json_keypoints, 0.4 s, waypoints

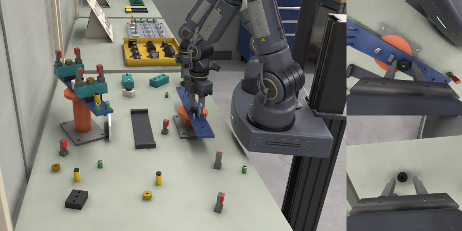R 385 -380 891, 0 0 -100, -26 96 0, 49. L 314 73 947, 0 0 -100, -66 75 0, 39. Base. Camera 305 1297 1536, 7 -89 -45, -99 -10 4
{"right": {"points": [385.0, -380.0, 1010.7, 393.6, -413.0, 890.6, 375.5, -346.5, 890.8]}, "left": {"points": [314.4, 73.1, 1066.8, 294.9, 95.7, 946.8, 333.9, 50.9, 946.7]}, "base": [0.0, 0.0, 0.000]}

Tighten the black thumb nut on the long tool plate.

{"right": {"points": [385.2, -380.1, 1010.6, 393.8, -413.1, 890.5, 375.7, -346.6, 890.7]}, "left": {"points": [314.6, 72.9, 1067.4, 307.3, 80.3, 947.4, 321.8, 65.9, 947.4]}}
